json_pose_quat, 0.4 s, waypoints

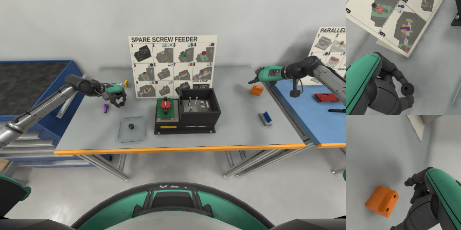R 624 -477 970, 47 -32 -82, 40 91 -12, 63, tips 15 -7 124, 15 100 126, 6 43 74, -10 40 66, -21 39 59. L 516 263 936, 1 0 -100, -87 48 -1, 11, tips 15 -28 124, 16 -64 125, 7 -44 68, -10 -40 60, -21 -40 54. Base. Head 0 52. Camera 86 0 1413, 59 0 -80, 0 -100 0
{"right": {"position": [0.624, -0.477, 0.970], "rotation": [0.274, 0.180, 0.938, -0.116], "gripper": 0.063, "thumb": [0.015, -0.007, 0.124], "index": [0.015, 0.100, 0.126], "middle": [0.006, 0.043, 0.074], "ring": [-0.010, 0.040, 0.066], "little": [-0.021, 0.039, 0.059]}, "left": {"position": [0.516, 0.263, 0.936], "rotation": [0.005, -0.507, 0.862, -0.002], "gripper": 0.011, "thumb": [0.015, -0.028, 0.124], "index": [0.016, -0.064, 0.125], "middle": [0.007, -0.044, 0.068], "ring": [-0.010, -0.040, 0.060], "little": [-0.021, -0.040, 0.054]}, "base": [0.000, 0.000, 0.000], "head": [-0.001, 0.907]}

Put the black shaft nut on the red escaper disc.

{"right": {"position": [0.624, -0.478, 0.970], "index": [0.015, 0.099, 0.126], "ring": [-0.010, 0.040, 0.065]}, "left": {"position": [0.494, 0.192, 0.989], "rotation": [0.004, -0.507, 0.862, -0.002], "gripper": 0.000, "thumb": [0.016, -0.037, 0.122], "index": [0.017, -0.056, 0.123], "middle": [0.007, -0.044, 0.064], "ring": [-0.010, -0.041, 0.059], "little": [-0.021, -0.041, 0.052]}}
